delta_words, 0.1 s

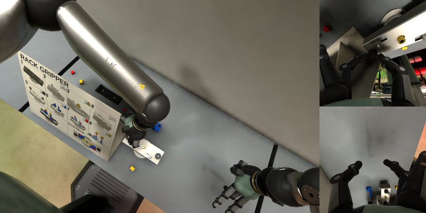R 319 576 -39, 0 100 -1, -52 0 -85, 52, tips 0 -35 145, 23 103 129, 0 34 147, -23 103 129. L -52 638 117, -31 94 -12, 36 0 -93, 21, tips 0 20 145, 23 -102 129, 0 -18 147, -23 -102 129. Base. Camera 1582, 11 93 36, 99 -11 0

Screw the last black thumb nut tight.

R right 0 close 1t500500500i500500500m500500500r500500500 L down 1 tipaway 0 close 5t500496500i500500500m500504500r500499500 B500500500
